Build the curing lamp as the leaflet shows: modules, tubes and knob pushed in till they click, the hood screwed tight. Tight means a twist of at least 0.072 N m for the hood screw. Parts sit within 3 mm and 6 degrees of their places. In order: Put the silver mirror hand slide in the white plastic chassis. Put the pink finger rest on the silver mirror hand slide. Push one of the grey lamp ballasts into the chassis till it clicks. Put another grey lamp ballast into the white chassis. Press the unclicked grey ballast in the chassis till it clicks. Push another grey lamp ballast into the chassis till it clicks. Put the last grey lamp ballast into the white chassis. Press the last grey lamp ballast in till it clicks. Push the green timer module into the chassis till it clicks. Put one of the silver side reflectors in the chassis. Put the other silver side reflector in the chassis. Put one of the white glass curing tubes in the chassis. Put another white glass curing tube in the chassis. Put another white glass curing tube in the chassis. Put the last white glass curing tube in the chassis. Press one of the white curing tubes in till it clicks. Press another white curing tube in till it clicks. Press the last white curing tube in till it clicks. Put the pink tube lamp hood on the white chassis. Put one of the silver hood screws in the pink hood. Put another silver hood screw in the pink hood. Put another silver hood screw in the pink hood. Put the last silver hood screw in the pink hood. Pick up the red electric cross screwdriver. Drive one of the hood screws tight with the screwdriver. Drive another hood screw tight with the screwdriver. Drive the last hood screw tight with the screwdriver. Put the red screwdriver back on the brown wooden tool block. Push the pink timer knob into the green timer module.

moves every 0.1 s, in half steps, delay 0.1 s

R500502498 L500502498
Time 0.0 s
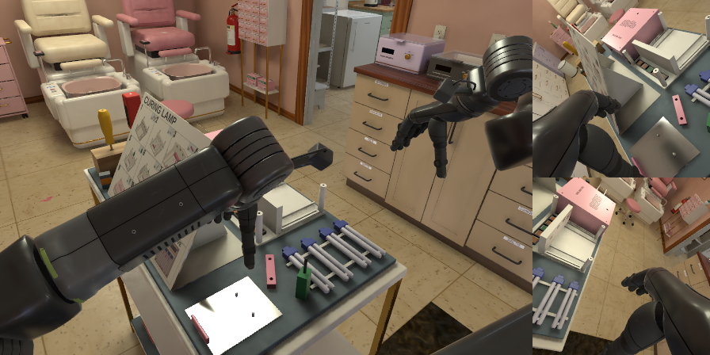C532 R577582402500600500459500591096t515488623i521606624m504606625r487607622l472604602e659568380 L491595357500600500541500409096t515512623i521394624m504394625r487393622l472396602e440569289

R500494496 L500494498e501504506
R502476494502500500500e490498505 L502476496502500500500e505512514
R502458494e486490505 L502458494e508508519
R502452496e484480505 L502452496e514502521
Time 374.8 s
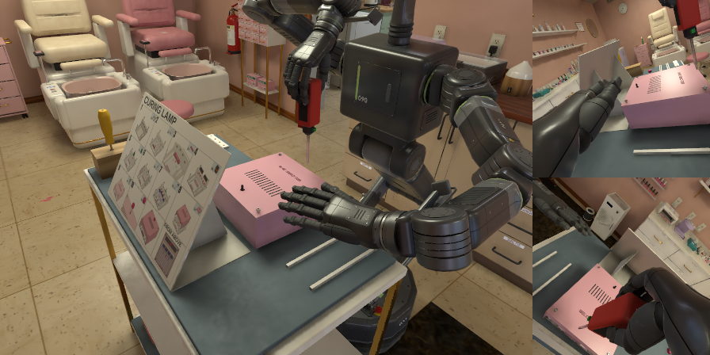C532 R530568446501600499425500434036t514520624i521571625m503572625r488569622l472567609e502526529 L533609378481585549580542457030t555396574i527356597m504346602r482355598l460378585e617585392

R547498440498536502500e577490418
R538498451500528500500e568496433
R525496470500518500500
R509496491
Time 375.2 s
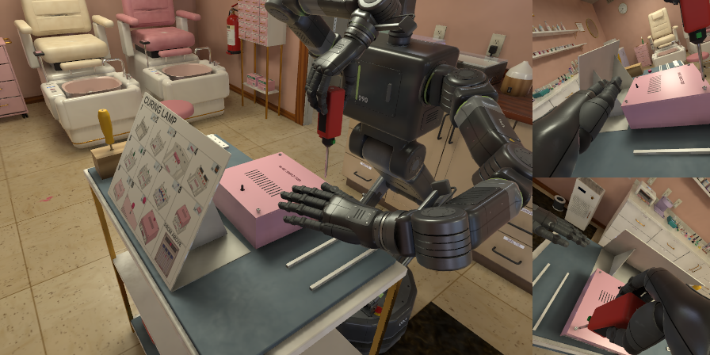C532 R539569433500600499411499455036t514520624i521571625m503572625r488569622l472567609e517524511 L533609378481585549580542457030t555396574i527356597m504346602r482355598l460378585e617585392

R502496502498502500500
hold
hold
R498500502504500502500
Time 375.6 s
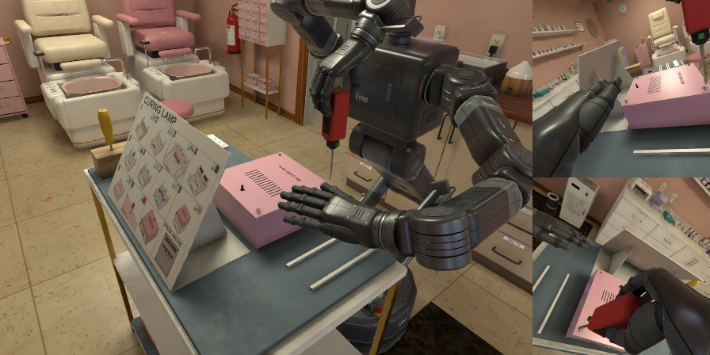C532 R540569431500600498409499458036t514520624i521571625m503572625r488569622l472567609e519524509 L533609378481585549580542457030t555396574i527356597m504346602r482355598l460378585e617585392

R496504502510500505500t502542484r501492497
R496504504
R498502504
Rr501493498
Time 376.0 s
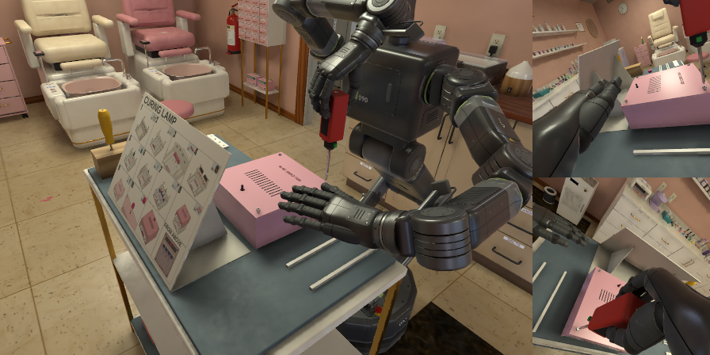C532 R540570431498600503409499458036t514520624i521571625m503572625r488569621l472567609e521524508 L533609378481585549580543457030t555396574i527356597m504346602r482355598l460378585e617585392

hold
hold
hold
R502498502
R502500500502500500500
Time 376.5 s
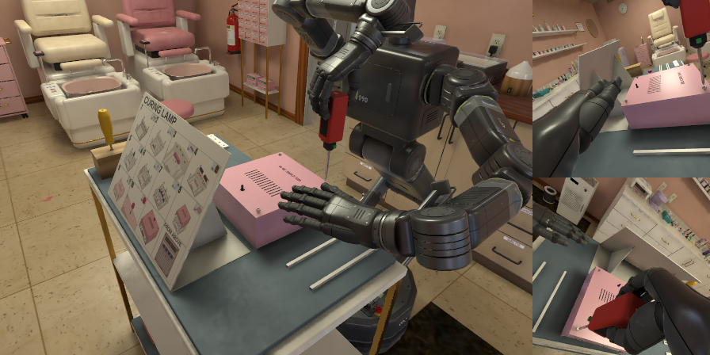C532 R540570431498600503409499458036t514520624i521571625m503572625r488569621l472567609e520524508 L533609378481585549580542457030t555396574i527356597m504346602r482355598l460378585e617585392

R502502500
R502502502
R502502504
R500504504
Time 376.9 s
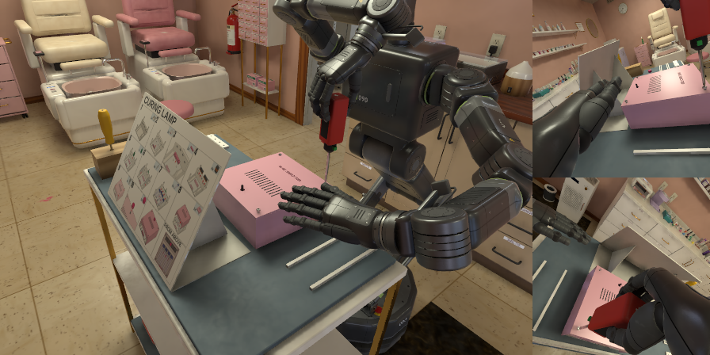C532 R540571431498600504409500458036t514520624i521571625m503572625r488569621l472567609e521525507 L533609378481585549580542457030t555396574i527356597m504346602r482355598l460378585e617585392

R500504504
R500506504
hold
hold
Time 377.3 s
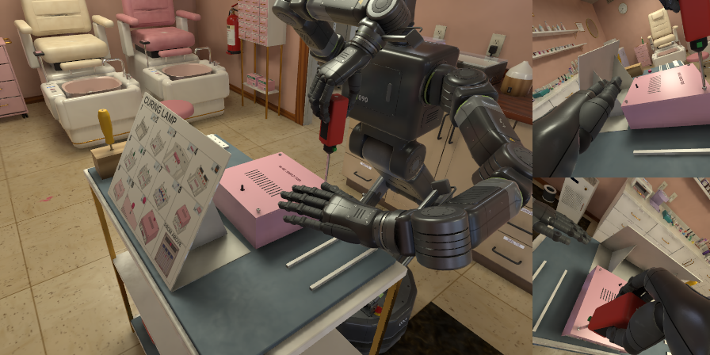C532 R540572431498600503409499458036t514520624i521571625m503572625r488569621l472567609e520525507 L533608378481585549580542457030t555396574i527356597m504346602r482355598l460378585e617585392

hold
hold
Rt503542484r500494498
hold
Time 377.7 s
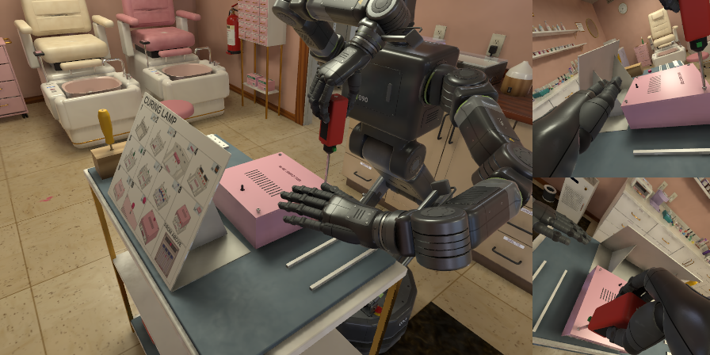C532 R540572431498600503409500458036t514520624i521571625m503572625r488570621l472567609e520525507 L533609378481585549580542457030t555396574i527356597m504346602r482355598l460378585e617585392

hold
hold
hold
R502504504
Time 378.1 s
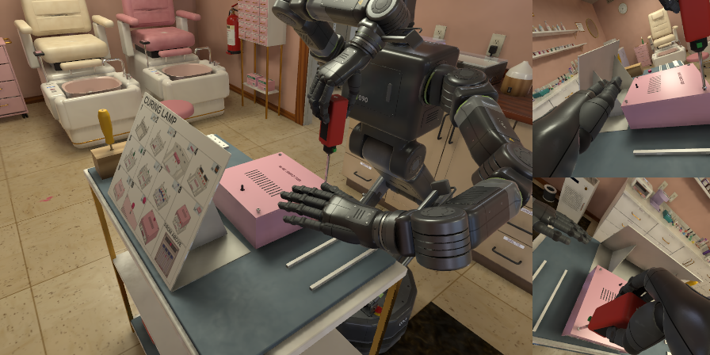C532 R540572431498600503409500458036t514521624i521571625m503572625r487569621l472567609e520525507 L533609378481585549580542457030t555396574i527356597m504346602r482355598l460378585e617585392

R502506504
R502508504
R500510504
hold
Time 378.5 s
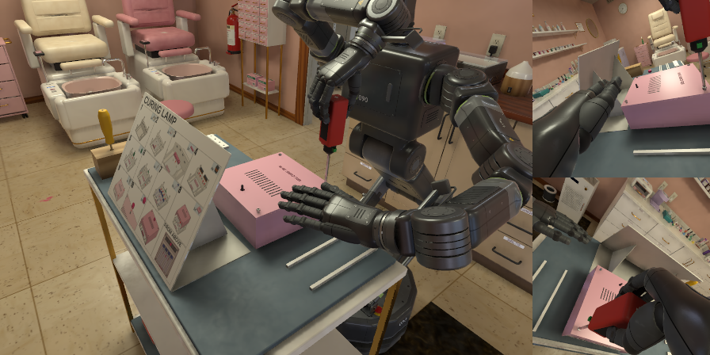C532 R540573431498600503409499458036t514521624i521571625m503572625r487569621l472567609e520526507 L533608378481585549580542457030t555396574i527356597m504346602r482355598l460378585e617585392

hold
R502510504
hold
hold
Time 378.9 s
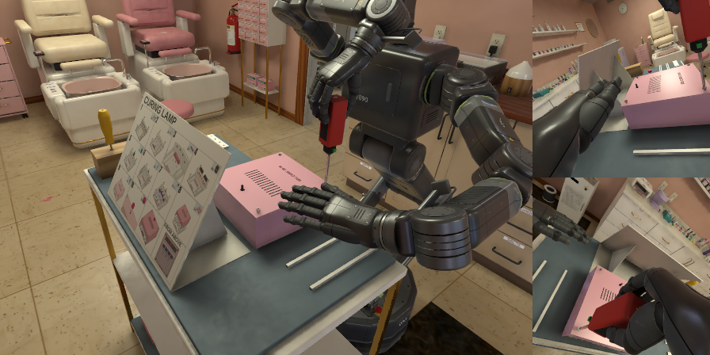C532 R540573431498600503409500458036t514521624i521571625m503572625r487569621l472567609e520526507 L533609378481585549580542457030t555396574i527356597m504346602r482355598l460378585e617585392

R502510504
hold
hold
R502510504
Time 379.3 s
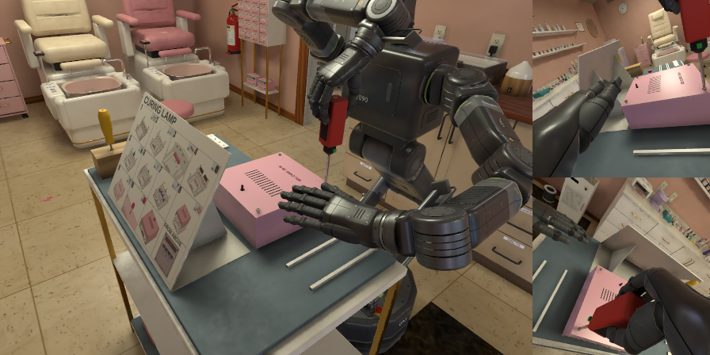C532 R540573431498600503409500458036t514521624i521571625m503572625r487569621l472567609e520526507 L533609378481585549580542457030t555396574i527356597m504346602r482355598l460378585e617585392

hold
hold
R502510504
Rt504542484r501495499
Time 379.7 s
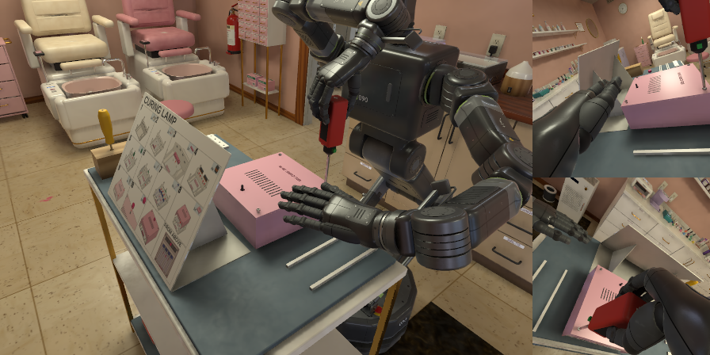C532 R540573431498600503409500458036t514521624i521571625m503572625r487569621l472567609e520526507 L533609378481585549580542457030t555396574i527356597m504346602r482355598l460378585e617585392

hold
R500510504
hold
R502510504
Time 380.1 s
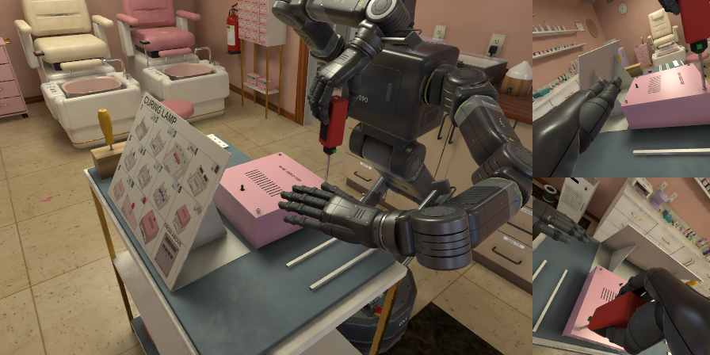C532 R540573431498600503409500458036t514521624i521571625m503572625r487570621l472567609e520526507 L533608378481585549580542457030t555396574i527356597m504346602r482355598l460378585e617585392

R502510504
hold
hold
R502510504
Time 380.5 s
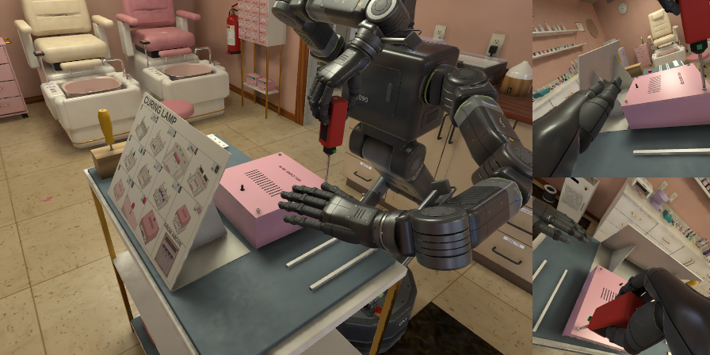C532 R540573431498600503409500458036t514521624i521571625m503572625r487570621l472567609e520526507 L533608378481585549580542457030t555396574i527356597m504346602r482355598l460378585e617585392

hold
R502510504
hold
hold
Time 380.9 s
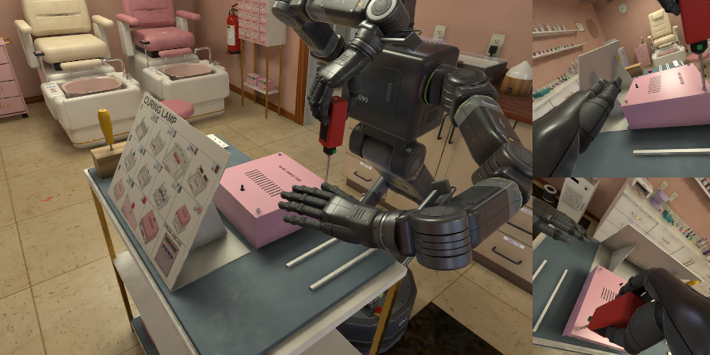C532 R540573431498600503409499458036t514521624i521571625m503572625r487570621l472567609e520526507 L533608378481585549580542457030t555396574i527356597m504346602r482355598l460378585e617585392

R500510504
hold
R500510504
hold
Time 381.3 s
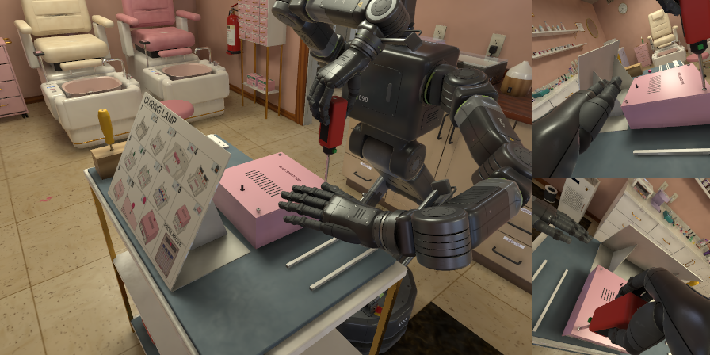C532 R540573431498600503409499458036t510521624i521570625m503573625r488571621l472567609e520526507 L533608378481585549580542457030t555396574i527356597m504346602r482355598l460378585e617585392

Rt510542484i499479494m501486496
hold
R499510506t516543483i498482494r500493498
Rt520543483m499484495r500493498
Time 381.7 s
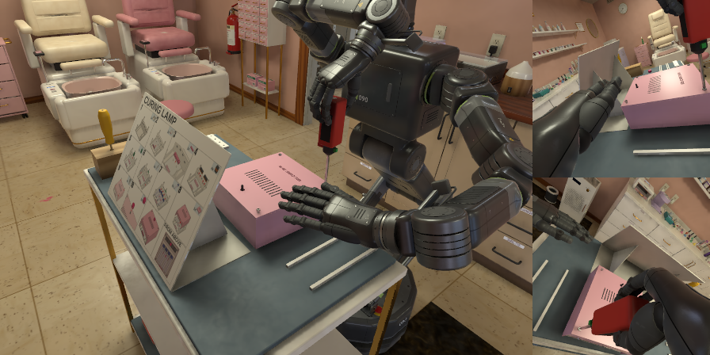C532 R540574431498600503410499457035t502520623i522567625m505574625r487571621l472567609e520526507 L533608378481585549580542457030t555396574i527356597m504346602r482355598l460378585e617585392

R498510506
Rt525544483
hold
Rt527545482
R500512504
